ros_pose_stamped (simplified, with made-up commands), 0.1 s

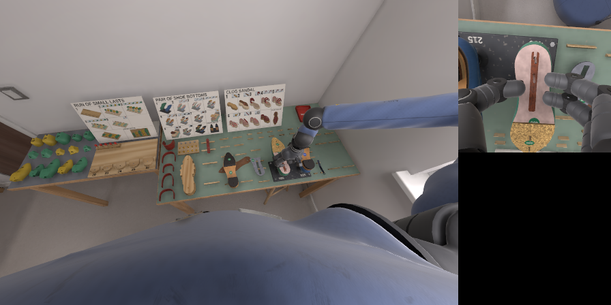R 500 -335 128, 1 0 -100, -14 99 0, 24, tips 0 -24 159, 15 22 160, -15 23 160. Base. Camera 122 -9 943, 49 0 -87, -1 -100 0
pose: {position: {x: 0.5000, y: -0.3350, z: 0.1279}, orientation: {x: -0.069, y: 0.998, z: -0.001, w: 0.005}}
gripper: {position: 0.0245}
thumb: {thumb_x: 0.0000, thumb_y: -0.0244, thumb_z: 0.1587}
index: {index_x: 0.0152, index_y: 0.0224, index_z: 0.1597}
middle: {middle_x: -0.0152, middle_y: 0.0227, middle_z: 0.1603}
base: {forward: 0.0000, left: 0.0000, turn_left: 0.000}

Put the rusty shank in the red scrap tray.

pose: {position: {x: 0.4999, y: -0.3350, z: 0.1204}, orientation: {x: -0.069, y: 0.998, z: 0.000, w: 0.006}}
gripper: {position: 0.0240}
thumb: {thumb_x: 0.0000, thumb_y: -0.0238, thumb_z: 0.1580}
index: {index_x: 0.0152, index_y: 0.0227, index_z: 0.1598}
middle: {middle_x: -0.0152, middle_y: 0.0225, middle_z: 0.1596}
